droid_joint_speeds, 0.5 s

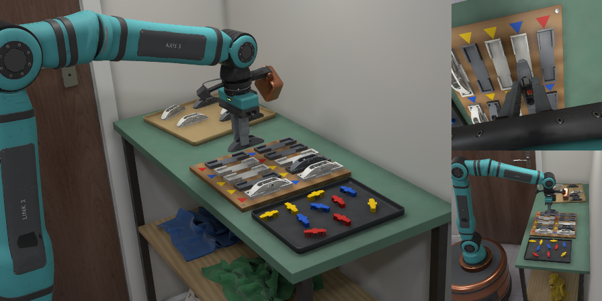R joints -13 1 106 0 72 8, 640 137 86, 0 1 -100, -9 100 1, 20. Camera -30 -1305 761, 36 84 -40, 90 -43 -9

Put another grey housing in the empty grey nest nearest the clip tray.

[0.24, -0.08, 0.16, 0.01, -0.08, -0.18, 1.00]
